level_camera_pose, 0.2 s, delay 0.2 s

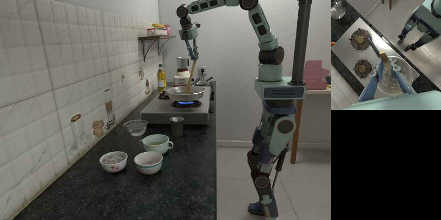R 175 116 1490, 23 94 25, 73 0 -68, 20. Base. Camera 501, -2 29 96, 100 6 0
R544529622523594525573500432020 B500500500

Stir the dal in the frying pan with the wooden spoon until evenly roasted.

R544529622523594525573500432000
